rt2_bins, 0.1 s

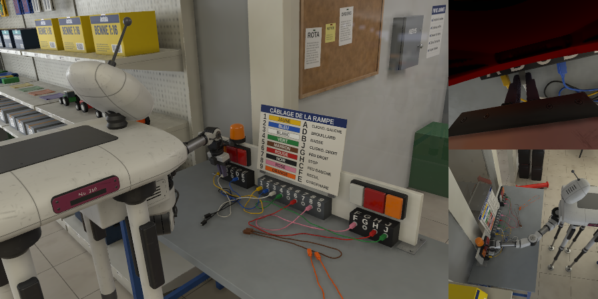R 865 379 51, 23 0 -97, -3 -100 0, 12. Base. Camera -255 -865 800, 63 69 -35, 72 -69 -6

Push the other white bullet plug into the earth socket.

0 129 128 128 128 128 128 255 128 128 128
